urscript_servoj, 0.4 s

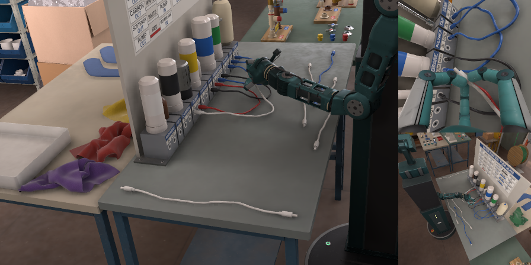R joints 110 8 90 -94 -19 -92, -189 -505 64, -57 -64 -52, 29 43 -85, 6, tips 0 -5 128, 13 7 136, -12 7 136. Torso joints 661. Base. Camera 1443 47 850, -78 -38 -50, -37 92 -12
servoj([1.9146, 0.1435, 1.5623, -1.6491, -0.3350, -1.6067])
rq_move(245)
set_thumb([0.000, -0.005, 0.128])
set_index([0.013, 0.007, 0.136])
set_middle([-0.012, 0.007, 0.136])
set_torso([0.661])
set_base([0.000, 0.000, 0.0000])

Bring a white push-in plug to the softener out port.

servoj([1.9549, 0.1368, 1.5886, -1.7539, 0.0186, -1.5783])
rq_move(255)
set_thumb([0.000, -0.006, 0.131])
set_index([-0.001, -0.001, 0.124])
set_middle([0.002, -0.001, 0.124])
set_base([0.000, 0.000, 0.0005])
